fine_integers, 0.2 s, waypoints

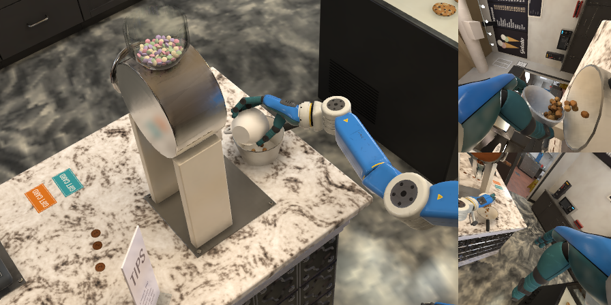R 509 -340 394, 0 0 -100, 100 0 0, 96, tips 15 -12 123, 21 106 124, 4 106 125. L 805 10 138, 66 46 -59, -74 25 -63, 81, tips 16 1 124, 21 -101 126, 4 -90 125. Base. Camera 321 1018 1282, 32 -59 -74, -91 -40 -8
50928,-34006,39435,-22192,-22197,10,9600,1503,-1201,12308,2121,10563,12425,404,10632,12533,80516,977,13825,-15062,16158,-1583,8145,1558,71,12419,2081,-10119,12568,361,-9029,12530,0,0,0

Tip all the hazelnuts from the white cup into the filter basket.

50893,-34006,39442,-22195,-22200,-5,9600,1500,-1198,12309,2123,10560,12426,403,10630,12534,80360,140,13872,-13925,15840,-491,6655,1742,-3407,12218,2062,-8779,12862,412,-8250,12449,9,-19,-2
